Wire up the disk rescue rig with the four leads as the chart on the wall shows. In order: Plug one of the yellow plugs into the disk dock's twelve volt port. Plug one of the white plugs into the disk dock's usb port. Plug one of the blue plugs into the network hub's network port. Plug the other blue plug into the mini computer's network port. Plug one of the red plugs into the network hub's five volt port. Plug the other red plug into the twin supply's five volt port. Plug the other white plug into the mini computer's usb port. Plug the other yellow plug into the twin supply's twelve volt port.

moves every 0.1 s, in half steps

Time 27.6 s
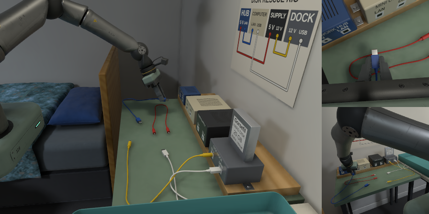C525 R501594475545589491481499402014e399497456

R541508545502444499500
R542516541502454501500
R544520536500468500500
R537518523500482500500
R528510512
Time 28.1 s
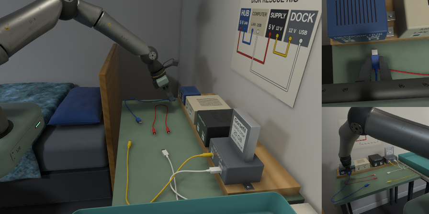C525 R512598484545589505513500401014e414497451

R517502505
R510502501
hold
R502500501
hold
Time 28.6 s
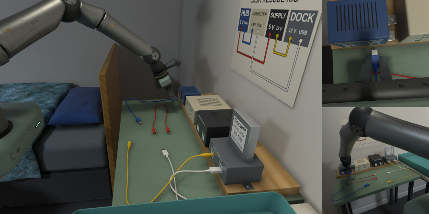C525 R514598485545589506513500401014e416499450

hold
R507500498
R515498498
R517500499
R514500502
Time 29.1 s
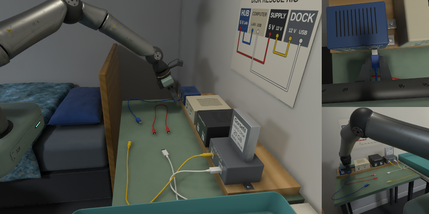C525 R516598485545589506513500401014e418500450

R518500503
R523500500
R527500502
R527500502501500498500
R527502502502500494500
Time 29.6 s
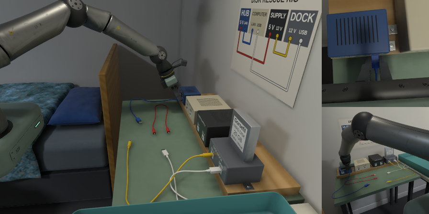C525 R520598485544590505513500401014e422503449

R524502503502500492500
R524502503502500492500
R522502502503500490500
R515502500502500492500
R506500500501500498500
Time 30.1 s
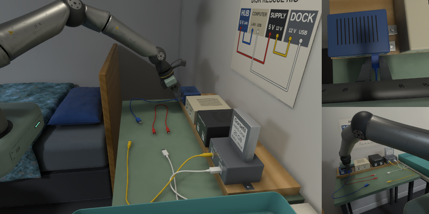C525 R520598485546589506513500401014e421502449

R501500498
R498500499500500500500
R497500497
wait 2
R496500499499502502517
hold
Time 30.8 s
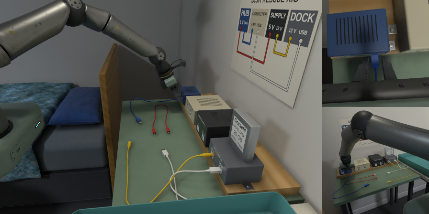C525 R519598485546589506512500401031e421502449

R498498499500500500500
hold
hold
hold
R491480495500502500500
R478462489500506500500
